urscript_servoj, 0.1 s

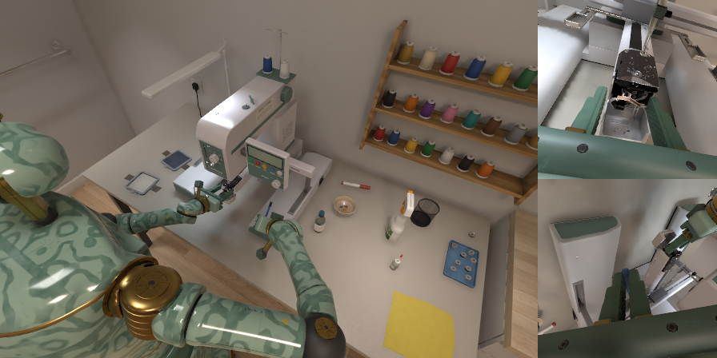R joints 78 76 -94 119 98 -34 30, 450 -237 219, 41 59 -70, -37 81 46, 7. L joints 24 6 -52 93 -22 -67 -96, 545 17 141, 94 -5 -34, -5 -100 2, 50. Torso joints 383. Base. Camera 11 -520 1014, 58 35 -74, 51 -86 -1
servoj([1.3552, 1.3180, -1.6410, 2.0800, 1.7067, -0.5969, 0.5315]) # right
rq_move(239) # right
servoj([0.4136, 0.1079, -0.9116, 1.6145, -0.3917, -1.1683, -1.6735]) # left
rq_move(139) # left
set_torso([0.383])
set_base([0.000, 0.000, 0.0000])

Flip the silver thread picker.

rq_move(254) # right
servoj([0.4208, 0.1068, -0.9106, 1.6032, -0.3899, -1.1614, -1.6730]) # left
set_base([0.000, 0.000, -0.0001])
